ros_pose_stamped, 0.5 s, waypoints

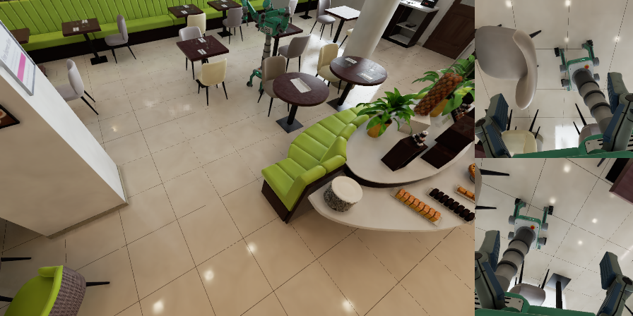R 430 -193 1201, 0 0 -100, 0 -100 0, 116. L 431 188 1202, 0 0 -100, 0 -100 0, 116. Base. Camera 3039 2452 2427, -42 -44 -79, -74 67 2
right_pose: {position: {x: 0.4298, y: -0.1930, z: 1.2013}, orientation: {x: -1.000, y: -0.002, z: -0.001, w: 0.002}}
right_gripper: {position: 0.1160}
left_pose: {position: {x: 0.4307, y: 0.1879, z: 1.2018}, orientation: {x: -1.000, y: 0.001, z: 0.001, w: 0.001}}
left_gripper: {position: 0.1156}
base: {forward: 0.0000, left: 0.0000, turn_left: 0.000}

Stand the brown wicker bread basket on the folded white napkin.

right_pose: {position: {x: 0.4292, y: -0.1916, z: 1.2018}, orientation: {x: -1.000, y: -0.002, z: -0.002, w: 0.000}}
left_pose: {position: {x: 0.4301, y: 0.1894, z: 1.2018}, orientation: {x: -1.000, y: 0.001, z: 0.001, w: -0.001}}
base: {forward: 0.0368, left: -0.0234, turn_left: 0.025}
